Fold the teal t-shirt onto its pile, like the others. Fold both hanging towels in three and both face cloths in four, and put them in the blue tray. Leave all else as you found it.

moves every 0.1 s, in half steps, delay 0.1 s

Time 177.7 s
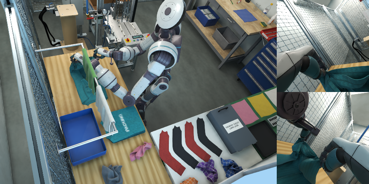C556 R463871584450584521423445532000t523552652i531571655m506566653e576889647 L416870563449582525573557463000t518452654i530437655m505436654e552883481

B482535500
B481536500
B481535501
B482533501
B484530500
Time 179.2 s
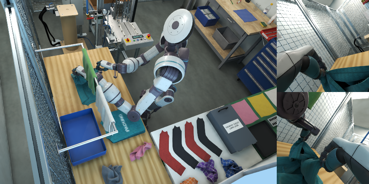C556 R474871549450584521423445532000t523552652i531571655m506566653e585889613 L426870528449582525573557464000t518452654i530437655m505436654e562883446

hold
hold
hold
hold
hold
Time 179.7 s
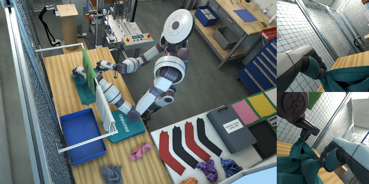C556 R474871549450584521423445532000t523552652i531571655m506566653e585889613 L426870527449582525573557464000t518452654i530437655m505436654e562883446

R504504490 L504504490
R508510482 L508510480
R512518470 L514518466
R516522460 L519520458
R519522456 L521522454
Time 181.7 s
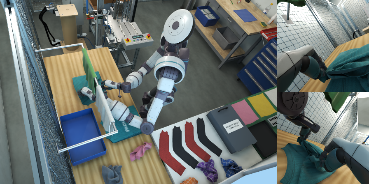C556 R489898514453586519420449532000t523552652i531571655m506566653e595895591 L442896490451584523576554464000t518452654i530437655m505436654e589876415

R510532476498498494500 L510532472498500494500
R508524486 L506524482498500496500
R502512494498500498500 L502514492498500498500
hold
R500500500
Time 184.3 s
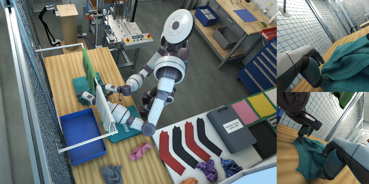C556 R491906508459590516416456533056t521520653i530596655m506596654e597895586 L445904484458589520580546462056t521480653i530404655m506404654e590872411

R500506486492506478500e456486493 L500504494490504478500
R502506484490506478500e456482487 L502502494488504476500
R504502480490508478500e456482485 L506500490488504476500
R506500476490510478500e456482479 L508498486488504476500
R504500476490510478500e456480477 L508498486488504476500
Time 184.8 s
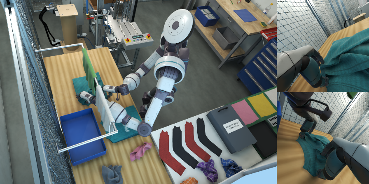C556 R493907503477597510412475541056t521520653i530596655m506596654e587892584 L447905482477597512586526456056t521480653i530404655m506404654e581865406

R502500480490510478500e458480481 L506498490488504478500
R498492488490510480500e456478487 L504490496490506480500
R494480498492510484500e454478497 L506482502492506484500
R492468502494510490500e450474503 L502468504494506490500
R494466502496508492500e450472507 L502470506496506492500
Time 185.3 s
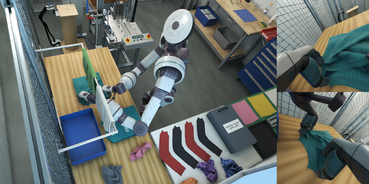C556 R493905500494600503414493551056t521520653i530596655m506596654e576887580 L449903480494600503587507450056t521480653i530404655m506404654e571859403

R494470500498504494500e456474507 L500472504496504494500
R494478500498502496500e466480508 L500478504
R496486500498502496500e480488506 L500488504500502498500
hold
L500498500
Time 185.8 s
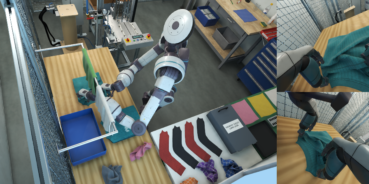C556 R492899500498600501416498554056t521520653i530596655m506596654e566881582 L450898481498600501585503448056t521480653i530404655m506404654e566856403

hold
hold
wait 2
R498504502500500502500t500499500i500502500m500501500e492496508 L498504500
R496508506t500495500i500505500m500505500e486492516 L496510500500500502500
R492512510502500502500t500494500i500506500m500506500e484490520 L496516502
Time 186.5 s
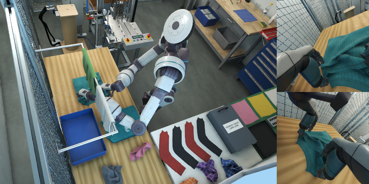C556 R492900500497600501416497554057t521519653i530597655m506597654e565880583 L449898481498600502585503448056t521480653i530404655m506404654e566856403

R490514510502500502500e484488520 L494520502502500504500
R490518512502500504500e484490522 L494522502
R492518512502500504500e484490522 L494522500502500504500
R494516508502500502500e484490518 L494518502
R494508506e484488514 L496512500502500502500
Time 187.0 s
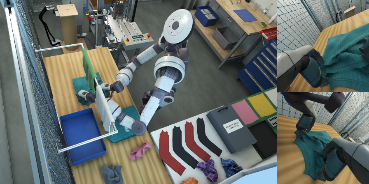C556 R490904503494600504416493554067t521514653i530602655m506602654e561878588 L448903482495600503585506448056t521480653i530404655m506404654e568858404

R496504504e490492510
R500502502500500500500 L500502500
hold
R500500500
hold
hold
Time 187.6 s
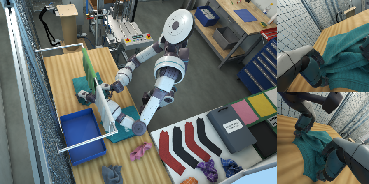C556 R489905503494600504416493554067t521514653i530602655m506602654e559876591 L447904482494600504585507448056t521480653i530404655m506404654e568859405

R500508500 L500508500
R500518500 L500516500
R500524500 L500520502
R500524500 L498518502
R498524500 L498520500
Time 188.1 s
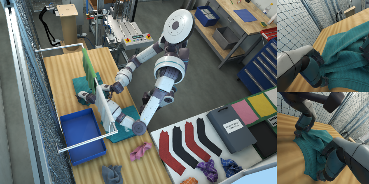C556 R489908503494600504416493554067t521514653i530602655m506602654e560877591 L447907482494600504585507447056t521480653i530404655m506404654e568860405

R498524500 L498520500
R500520500 L498520500
R500514500 L498518500
R500510500 L500518500
L500516500
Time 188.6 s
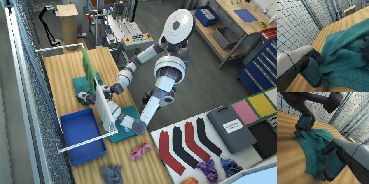C556 R489911503493600504416492554068t521514653i530603654m506602654e562878590 L447911482494600504585507448056t521480653i530404655m506404654e569861407

R498508500 L498512500i500501500
hold
L498510500t501500500
L500508498
Ri501498500m500499501
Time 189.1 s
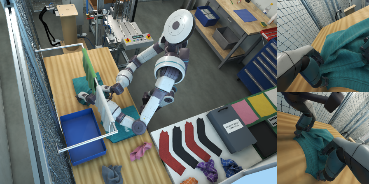C556 R489912503493600504416491554068t521514653i530603654m506603654e562878590 L447911482495600503585506448055t521480653i530404655m506404654e568861407

L498508500
R498506500 Li501501500
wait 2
Rt500502500i500497500m500498500 Lt501499500i500502500m500502500
Rt500505500i500495500m500495500 Lt500495500i499505500m500505500
Rt500505500 L498508500
Rt500505500i500495500m500495500 L496508502i500505500m500505500
Rt500504500i500495500m500495500 Lt500496500i500505500m500505500
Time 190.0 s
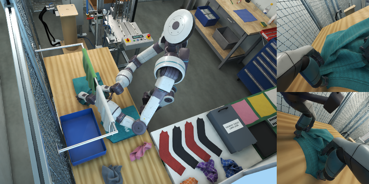C556 R489911503493600505416491554062t521517653i530600654m506600655e562878590 L447911482495600503585506448050t521478653i530408655m506408654e568861407

Rt500504500i500495500m500495500 L496508500t500496500i500505500m500505500
R498508500i500495500m500495500 Lt500496500i500505500m500505500
Rt500503500i500495500m500495500 L498508500t500495500i500505500m500505500
Rt500503500m500495500 L498510502t500495500i500506500m500505500
Rt500504500i500495500m500494500 L496510502t500495500i500506500m500505500
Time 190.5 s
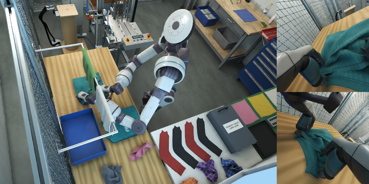C556 R489911504493600505416491554054t522522653i530596654m506596655e561878591 L446911483494600503585507448040t521475653i530414655m506415654e568861407

Lt500495500i500506500m500505500
Rt499503500i500495500m500494500 L498510500t500495500i500507500m500505500
Rt499503500i500495500m500499500 L498510500t500494500i500507500m500505500
Rt500503500i500495500 L498510500t500494500i500507499m500505500
Rt500504500i500495500 L498510500t500494500i500508499m500505500
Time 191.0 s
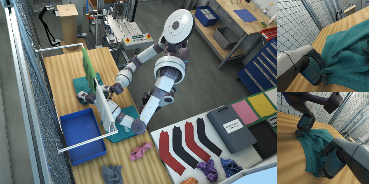C556 R489911504493600505416491554045t521526653i530592655m506592655e561878591 L445911483494600504585507448027t521469653i530421655m506423654e567861408

R500508500t500504500i500495500 L498510500t500494500i500508499m500505500
Rt500504500i500499500 L498510500t500493500m500505500
Rt500504500 Lt500493500i500502500m500505500
Rt500504500 L498510500t501492500m500505500
R498508500t500504500 Lt501497499m500506499
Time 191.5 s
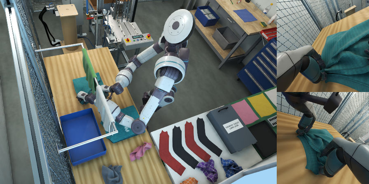C556 R489911504493600504416492554040t522532653i530592655m506593655e561878591 L445911483494600504585507448015t521463654i530428655m506430655e567862408

Rt500503500 L498510500m500506499
Rt500503500i500499500 Lm500506499
Rt499503500 Lm500506499
R498510500t499503500 Lt501490498i500505498m500502498
Rt499503500 Lt502478494i499513496m500505497
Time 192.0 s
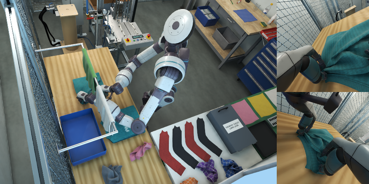C556 R488911504493600504416492554034t522537653i530591655m506593655e561878591 L444911484494600504585507448011t521463654i530428655m506436655e567862408

R500508500t500503500 Lt503467489i499520492m501509495
Rt500503500 Lt503467487i499521491m501510495
Rt500503500 L500510498t504468487m501511494
Rt500503500 Li500520491m501512494
Rt500503500 Lt504468487
R498510500t500504500
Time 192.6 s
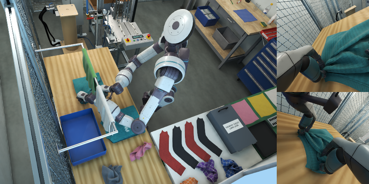C556 R488911504493600504416492554030t521542653i530591655m506592655e561878591 L444911484494600504585507448003t521457653i530432654m506435655e567862409

L502512500m501513494
Rt500504500
R500508500t500504500 L502510500
hold
Rt500504500
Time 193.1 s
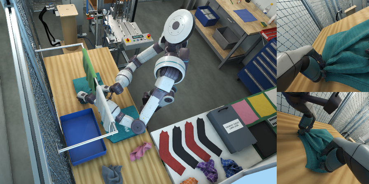C556 R488911504493600504416492554025t522547654i530591655m506592655e561878591 L444911483494600504585508448003t522457653i533433654m507434655e567862409

Rt499504500
Rt499504500
Rt500505500
Rt501508497i500495499m500497499
Rt502519492i500487497m500493498
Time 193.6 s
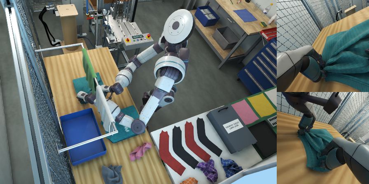C556 R488911504493600504416492554020t521552654i530591655m506593655e561878591 L444911483494600504585507448003t522457653i533433654m507434655e567862409

Rt503528486i500480495m500489497
Rt503525487i500480495
Rt503521489m500492498
hold
hold
Rt502521489
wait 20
R500506500
hold
hold
hold
hold
hold
R502500500502500502500 L502504502502500502500
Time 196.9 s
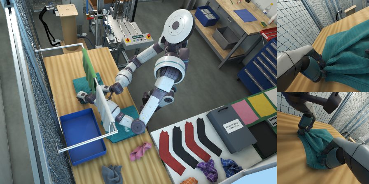C556 R488911504493600504416492554004t523562650i530586654m506588653e561878591 L444911483494600504585507448003t522457653i533433654m507434655e567862409

R502494502504498506500 L502498504504500506500
R502484508504496508500 L504488506504498508500
R502476512506496510500 L504476510506498508500
R504474514508496512500 L504472512508498512500
R506476514508496512500t502522489 L506474514508498514500i496519492
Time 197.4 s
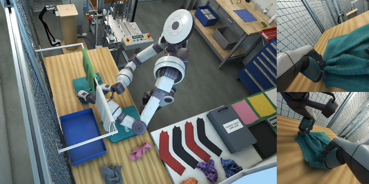C556 R488907506485599508416483551004t523562650i530586654m505587653e561877593 L444907485487599508585515449003t522457653i533433654m507434656e569863408

R506476514508496512500m501493498 L508476514508498512500
R506474514508498512500e488488520 L506472514508498512500
R506474516508498510500 L506474514506498512500t503467487i496520491m500514493
R506476516506498510500 L506478514506498510500
R504482514506498508500 L508484514506498508500
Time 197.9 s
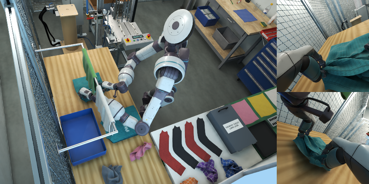C556 R489900510474596514417470547003t523563650i530587654m506587653e558875598 L445900489476596513583528452003t522457653i533433654m508434656e575865407

R504488510i499481495 L504486508504498506500m499515493
R502494504502500502500 L502494504m499515492
Lt503467486
R500502500 L500504500500500500500t503466486i495521491m501515492
hold
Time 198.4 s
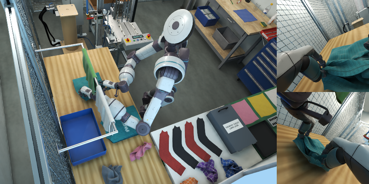C556 R490897512471594516418467546003t523563650i529587654m506587653e557874600 L446897491472595515583532454003t522457653i533433655m506434656e578866408

hold
L502500500i503522490
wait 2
L500502500
hold
R502496506502498502500 L502496506500498502500
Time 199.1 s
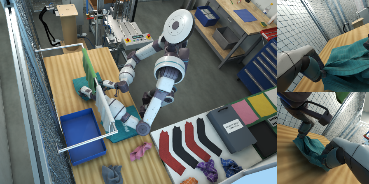C556 R489897512471594516418467546003t523563650i529587654m506587653e557874600 L446897491472595515583532454002t520457653i525434654m508435656e578866408

R504490518502494504500 L504490512502496504500
R504480532502492506500 L508480522504492508500
R505472544504488508500e495484560 L510468530504488510500
R507466548504488508500e493478568 L512460534504488510500
R505462550504488508500 L512458532504488510500
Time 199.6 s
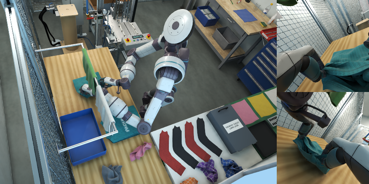C556 R490892519465592516416461539003t523563650i529587654m506587653e557872609 L447892496466593516584538461002t520457653i525434654m508435656e581872413

R503460548504488508500 L512458530504488510500
R501460546506488508500 L512458530504488510500
R499458546504488508500e495472564 L512456528504488510500
R499460546502488508500e497468568 L514456528502486510500
R499458546502486506500 L514456528502486508500
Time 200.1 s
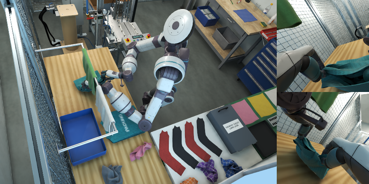C556 R490881532456589515416453528003t523564650i529587654m506587653e556866626 L450880503456589515584547472002t520457653i525434654m508435656e585881425

R499456546502486504500 L512454528500484506500
R497454544502486504500 L512454526500484504500
R497454544500486504500e507464566 L514454526500486504500
R497454544500486504500e509460568 L514452524500486504500
R497454542500486504500e511458564 L512454524500486504500
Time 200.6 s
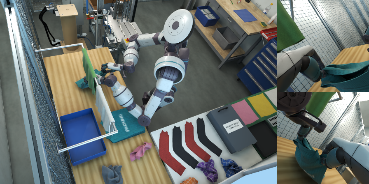C556 R490869543450586510415449517003t524564650i529587654m506587653e558857644 L453868509450586510584551483002t519457653i525434654m508435656e586889440

R496452540500486504500 L512452524500486504500
R496452540500486502500 L514452522500486504500
R496450540500486502500 L514452522500486504500
R496450540500486504500e517452560 L512450522500486504500e475508550
R494448538500486504500e517448560 L512448522500486504500
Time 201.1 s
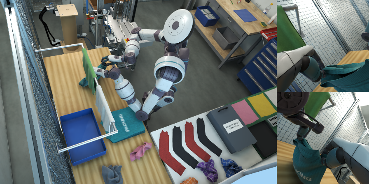C556 R488856553447585504416447505003t524564650i529588654m506586653e562847661 L457855515446584504584554495002t519457653i525434654m508435656e582893455

R494450536500486502500e521448558 L512448522498486502500
R492448536500486502500e525448556 L514448522498486502500
R492446536500486502500e527446556 L514446520500484502500e457494545
R492448536500486502500e529446554 L514448522500484502500e444484523
R492446534498484502500e531446552 L512446520498484502500e436480523
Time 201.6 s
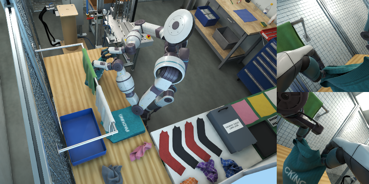C556 R486842563445583497417445494003t524564650i529588654m506586653e567833676 L460841520444583497583556506002t519457653i525434654m508435656e573893468

R490446532498484502500e533446548 L510446518498486500500e436478525
R488446532498484502500e531446544 L512446520500486500500e430472519
R488446532498486502500e531444542 L512444518500484502500e430470521
R488446530498486502500 L512446516498484502500e440474539
R490450526500486502500 L512450516500488500500e453478547
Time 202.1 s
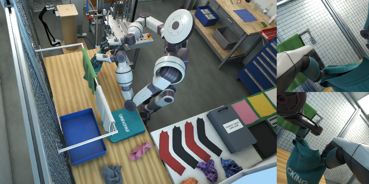C556 R483828571444582489419443484003t525564650i529588654m506586653e575818688 L463827525444582488580557517002t518457653i525434654m508435656e556887473

R492460520500490500500 L510460512500490500500
R494476512498494500500 L506478506
L500494502
hold
hold
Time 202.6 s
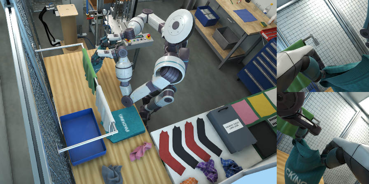C556 R482821574445582485421443479002t525564650i529588654m506586653e579810693 L465820527444582485579558521002t518457653i525434654m508435656e549884481

hold
hold
hold
hold
hold
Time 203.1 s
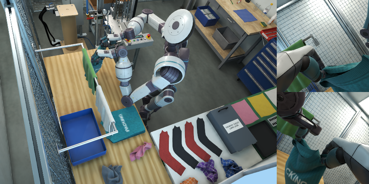C556 R482821574445582485421443479002t525564650i529588654m506586653e579810693 L465820527444582485579558521002t518457653i525434654m508435656e549883481

hold
hold
hold
hold
hold
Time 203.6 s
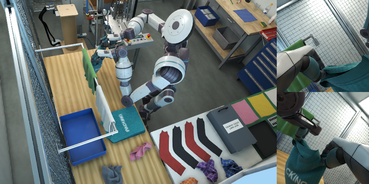C556 R482821574445582485421443479002t525564650i529588654m506586653e579810693 L465820527444582485579558521002t518457653i525434654m508435656e549883481

hold
hold
hold
B499500502
B494500509
B487501520
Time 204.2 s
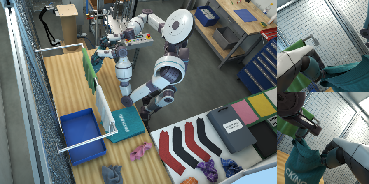C556 R482821574445582485421443479002t525564650i529588654m506586653e579810693 L465820527444582485579558521002t518457653i525434654m508435656e549883481

B478502532
B470502543
B463502553
L508496498 B458502562
B453502569
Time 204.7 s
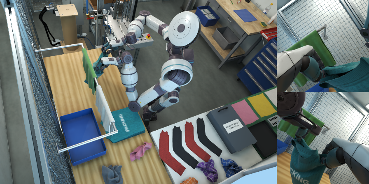C556 R490821552447582478424443469002t525564650i529588654m506586653e572810682 L479820503447582478576557531002t518457653i525434654m508435656e568883468

B450501575
B448501578
B447501580
B446501579
L500498502500498500500 B448501577
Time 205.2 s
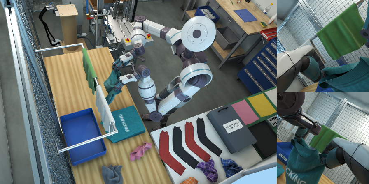C556 R517821509455582465436443449002t525564650i529588654m506586653e560810657 L520820459455582465564557551002t517457653i525435654m508435656e615883450

B451501573
Li503520491 B455502567
B460502559
B467502550
Li494517492m498516492 B474501540
